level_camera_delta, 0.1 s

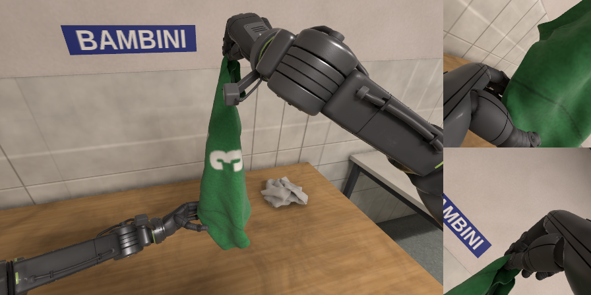R 16 49 425, -22 47 85, -29 -87 40, 0, tips 14 37 105, 19 45 106, 3 38 106, -11 38 102, -23 40 92. L -37 444 394, 98 4 -17, -17 0 -98, 54, tips 13 -9 105, 17 -74 105, 3 -76 106, -11 -77 102, -23 -78 91. Base. Head -3 30. Camera 1509, 0 50 86, 100 0 0

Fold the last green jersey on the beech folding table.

R500500500t504535481i497477489m501490494r500501500l500500500 L499501500500500500502t500503500i500501500m500502500r500504500l500503501 B500500500
